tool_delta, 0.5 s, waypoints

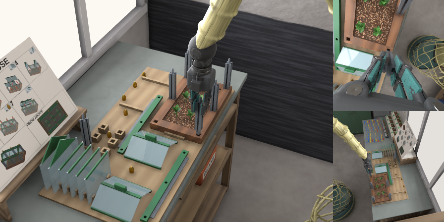R 106 1015 1216, 1 100 0, 90 -1 -43, 21. Camera 1188, 0 65 76, 100 1 0

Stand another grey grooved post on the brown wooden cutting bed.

R500499511501504499479
